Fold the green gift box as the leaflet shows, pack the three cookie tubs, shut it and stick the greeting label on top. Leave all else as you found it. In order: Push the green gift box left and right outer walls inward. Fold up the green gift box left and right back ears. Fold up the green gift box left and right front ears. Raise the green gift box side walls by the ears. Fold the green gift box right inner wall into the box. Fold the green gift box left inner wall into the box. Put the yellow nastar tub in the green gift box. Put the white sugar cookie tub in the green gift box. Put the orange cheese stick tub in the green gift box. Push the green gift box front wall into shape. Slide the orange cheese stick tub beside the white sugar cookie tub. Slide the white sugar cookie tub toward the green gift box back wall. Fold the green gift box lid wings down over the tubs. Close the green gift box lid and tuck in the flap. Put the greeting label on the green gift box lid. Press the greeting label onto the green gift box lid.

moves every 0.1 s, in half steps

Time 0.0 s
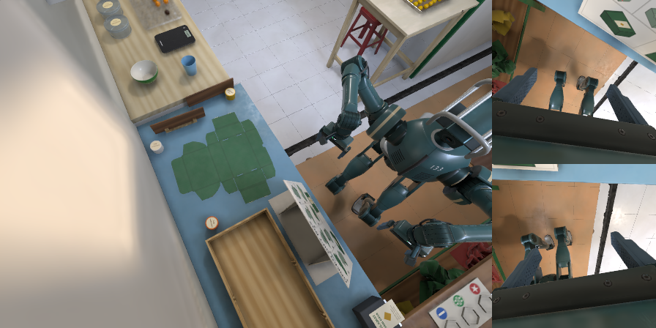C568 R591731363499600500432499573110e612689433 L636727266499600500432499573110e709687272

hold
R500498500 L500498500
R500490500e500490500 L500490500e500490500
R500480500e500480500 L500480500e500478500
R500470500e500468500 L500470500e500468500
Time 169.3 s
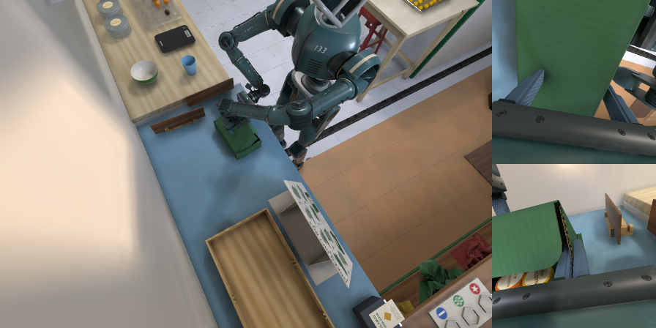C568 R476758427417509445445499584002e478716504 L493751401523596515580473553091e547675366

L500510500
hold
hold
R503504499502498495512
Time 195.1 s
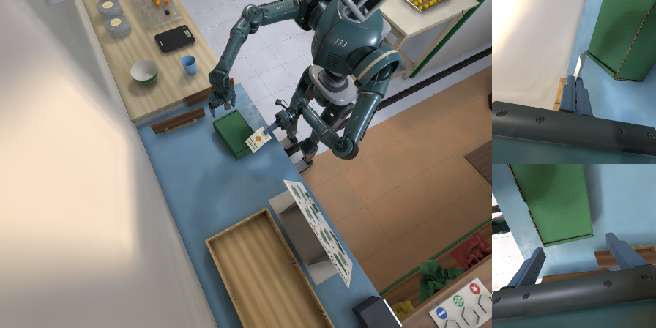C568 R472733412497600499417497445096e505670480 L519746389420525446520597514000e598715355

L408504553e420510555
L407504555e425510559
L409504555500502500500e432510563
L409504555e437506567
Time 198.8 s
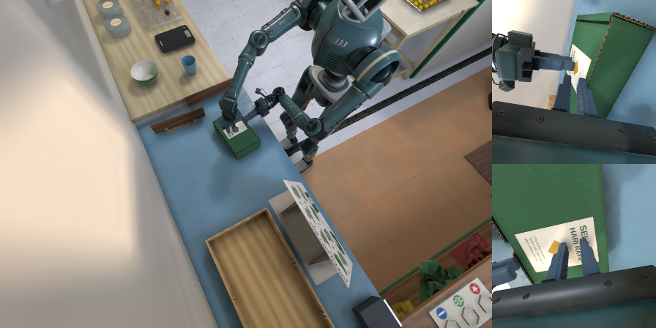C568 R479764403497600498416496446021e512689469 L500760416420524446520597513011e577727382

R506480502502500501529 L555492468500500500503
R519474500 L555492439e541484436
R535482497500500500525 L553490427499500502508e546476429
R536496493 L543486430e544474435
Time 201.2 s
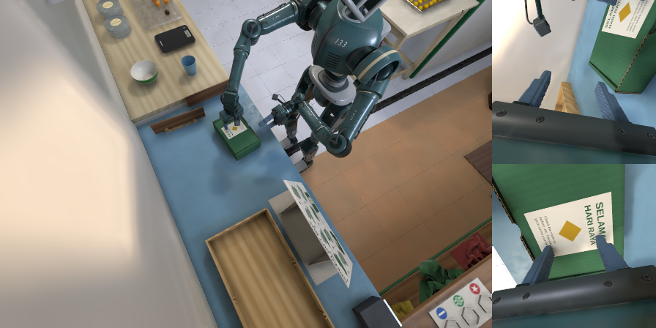C568 R481764411497600498416497445065e505684479 L517742392419525446520597514070e594714356

R500504500500500500503
R495470507
R488428515502500501511e485450525 Le500500500
R478402533500500500500e480432540
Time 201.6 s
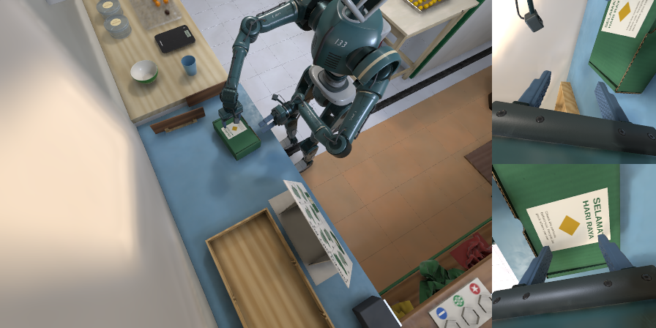C568 R480758412497600498416496445077e504680481 L517742392419525446520597514070e594714356

R468406550501500498512
R460414560
R462422555
R477448535
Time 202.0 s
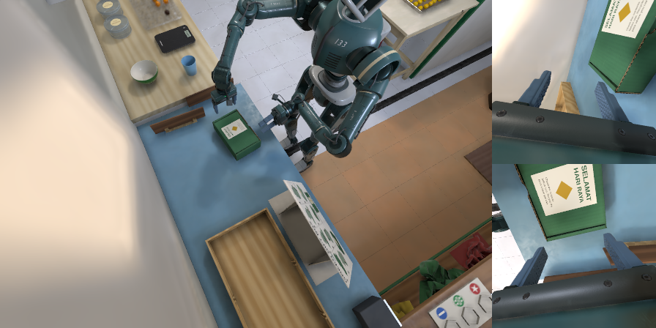C568 R473739423497600498416496445089e500669493 L517742392419525446520597514070e594714356

R493480514
hold
hold
hold
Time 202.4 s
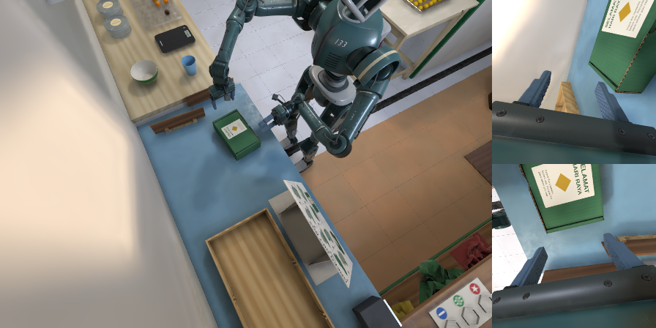C568 R472736425497600498416497445089e499668495 L517742392419525446520597514070e594714356

hold
hold
hold
hold
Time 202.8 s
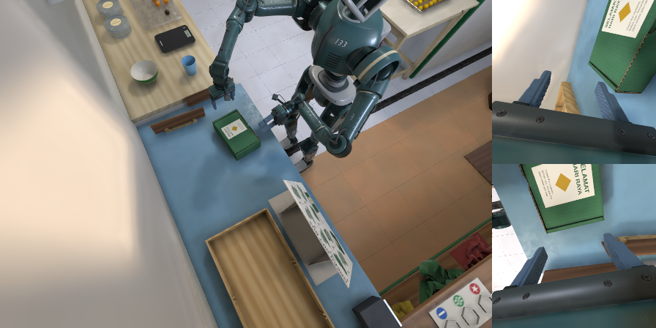C568 R472736425497600498416497445089e499668495 L517742392419525446520597514070e594714356

hold
hold
hold
hold
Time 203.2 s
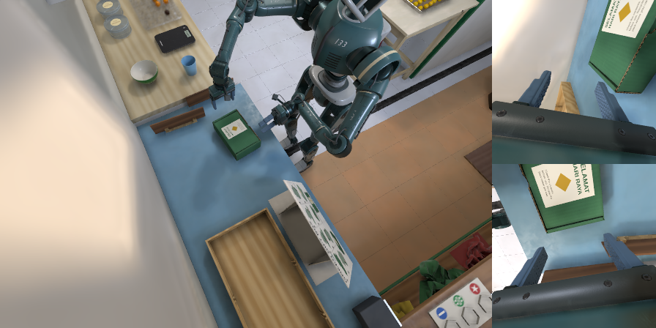C568 R472736425497600498416497445089e499668495 L517742392419524446520597514070e594714356

done
